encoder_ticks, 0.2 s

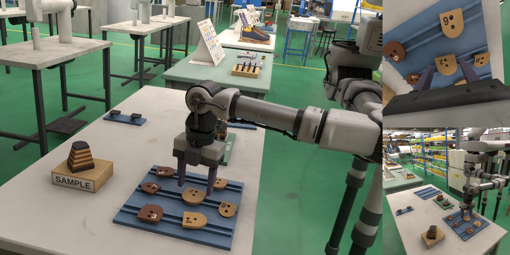R joints -105 88 89 110 91 91 89, 546 354 48, 0 -1 -100, -100 8 0, 64. Torso joints 613. Base. Camera 345 1025 494, 29 -87 -39, -93 -35 8
858,3051,3059,3305,3082,3089,3056,64,613,0,0,2048

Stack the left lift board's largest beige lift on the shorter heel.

858,3041,3074,3304,3096,3079,3057,64,613,0,0,2048
